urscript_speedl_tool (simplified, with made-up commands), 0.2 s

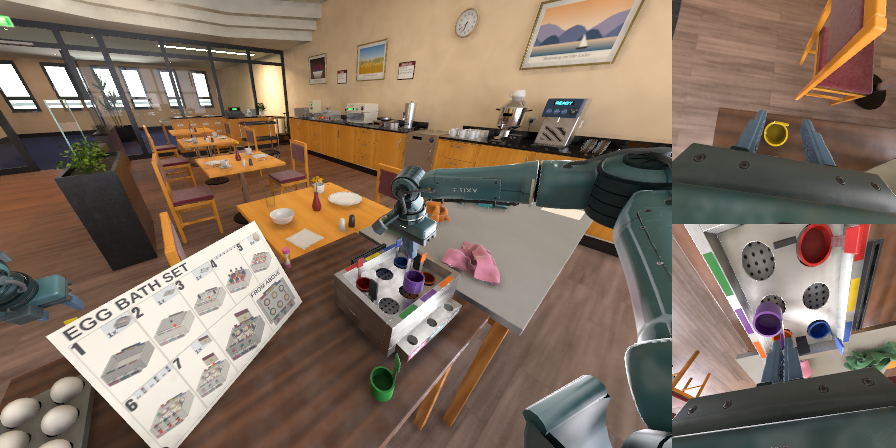R 200 362 485, 22 97 14, -59 1 81, 3. L -639 429 354, -27 86 43, 84 0 54, 48. Base. Camera 584, 0 49 87, 100 0 0

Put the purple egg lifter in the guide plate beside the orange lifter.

right: speedl(in_tool([0.028, 0.031, 0.071, -0.05, -0.03, -0.03]), a=5)
right: rq_move(254)
left: speedl(in_tool([0.000, 0.000, 0.000, 0.00, 0.00, 0.00]), a=5)
left: rq_move(143)
set_base([0.000, 0.000, 0.00])
